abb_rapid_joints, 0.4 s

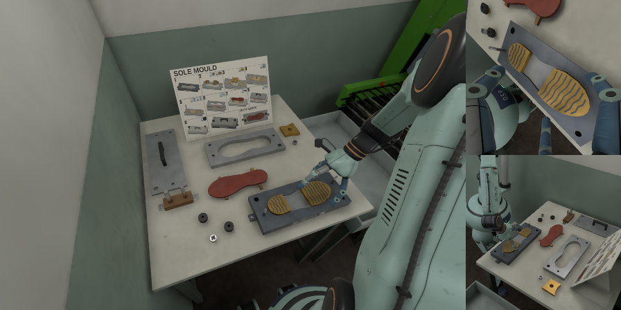R joints 44 28 112 30 63 23, 304 -188 937, -3 53 -84, 1 -84 -53, 134, tips 0 -75 147, 59 49 146, -59 41 147. Torso joints 279. Base. Head -19 50. Camera 46 185 1526, 61 -21 -76, -32 -95 0
MoveAbsJ [44.4,28.3,112.1,29.6,63.3,23.0], vmax, fine, tool0;
g_MoveTo 133.5;
Set_thumb [0.0,-74.7,146.6];
Set_index [59.4,49.3,145.7];
Set_middle [-59.5,41.3,147.3];
Set_torso [279.2];
Set_base [0.0,0.0,0.0];
Set_head [-18.6,49.8];

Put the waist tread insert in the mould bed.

MoveAbsJ [44.6,26.9,112.0,29.1,64.7,23.9], vmax, fine, tool0;
Set_thumb [0.0,-74.9,146.6];
Set_index [64.1,38.4,146.7];
Set_middle [-64.6,37.9,146.4];
Set_base [0.0,0.1,0.0];
